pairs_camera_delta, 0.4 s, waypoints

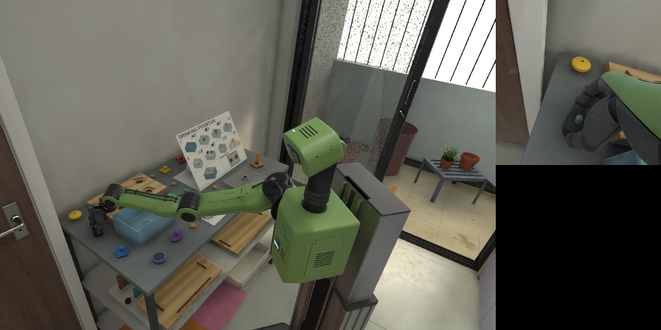R -606 257 1227, -19 93 31, -69 -35 64, 30, tips 15 25 124, 24 70 125, 6 71 125, -10 44 56. Base. Camera 1791, 7 -84 -53

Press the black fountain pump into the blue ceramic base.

position x=+4 y=-30 z=-41 rotation rx=+0.1 ry=-1.7 rz=-1.0 grip=-15 thumb thumb_x=+3 thumb_y=+28 thumb_z=-9 index index_x=-2 index_y=-14 index_z=-4 middle middle_x=+0 middle_y=-13 middle_z=-4 ring ring_x=+0 ring_y=+0 ring_z=+0 | base forward=+0 left=+0 turn_left=+0.0
